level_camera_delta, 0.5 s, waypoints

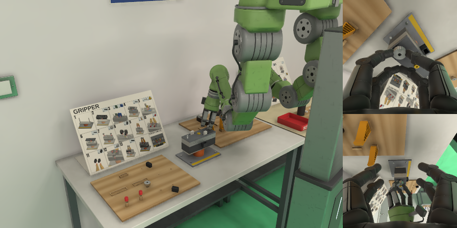R 300 572 1396, -36 89 -27, 60 0 -80, 72, tips 19 -44 146, 18 44 146, -18 44 146, -18 -44 146. L 156 622 1303, -20 98 1, -10 -1 -100, 18, tips 18 16 146, 18 -18 146, -18 -4 143, -18 5 143. Base. Camera 762, -1 40 92, 100 2 0

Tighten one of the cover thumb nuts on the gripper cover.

R500500500500500500501t500500500m500500500r500500500 L512500514501635500485t500467480i500547468m500537471r500463471 B500500500
